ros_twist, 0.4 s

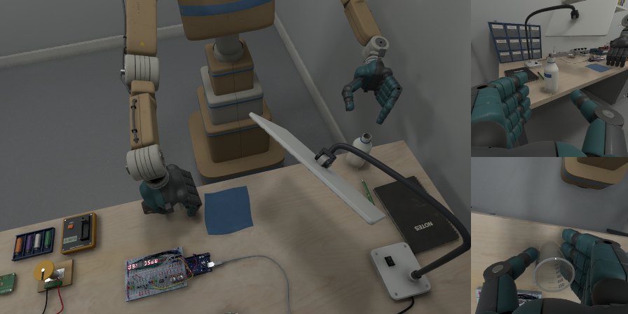R 647 -308 30, -7 3 -100, -16 99 4, 47, tips 0 -37 179, 43 36 184, 14 36 184, -14 36 184, -43 36 184. L 491 377 91, 86 -49 -14, -49 -87 1, 85, tips 0 57 181, 43 -54 184, 14 -54 184, -14 -54 184, -43 -54 184. Camera 1085 -176 875, -55 9 -83, 23 97 -5

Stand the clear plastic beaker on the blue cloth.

right_twist: {linear: {x: -0.002, y: -0.001, z: 0.047}, angular: {x: 0.02, y: -0.30, z: 0.08}}
right_gripper: {position: 0.069}
right_thumb: {thumb_x: 0.000, thumb_y: -0.026, thumb_z: 0.003}
right_index: {index_x: 0.000, index_y: 0.024, index_z: 0.000}
right_middle: {middle_x: 0.000, middle_y: 0.024, middle_z: 0.000}
right_ring: {ring_x: 0.000, ring_y: 0.024, ring_z: 0.000}
right_little: {little_x: 0.000, little_y: 0.024, little_z: 0.000}
left_twist: {linear: {x: -0.001, y: 0.000, z: 0.000}, angular: {x: 0.00, y: 0.00, z: 0.00}}
left_gripper: {position: 0.086}
left_thumb: {thumb_x: 0.000, thumb_y: 0.000, thumb_z: 0.000}
left_index: {index_x: 0.000, index_y: 0.000, index_z: 0.000}
left_middle: {middle_x: 0.000, middle_y: 0.000, middle_z: 0.000}
left_ring: {ring_x: 0.000, ring_y: 0.000, ring_z: 0.000}
left_little: {little_x: 0.000, little_y: 0.000, little_z: 0.000}
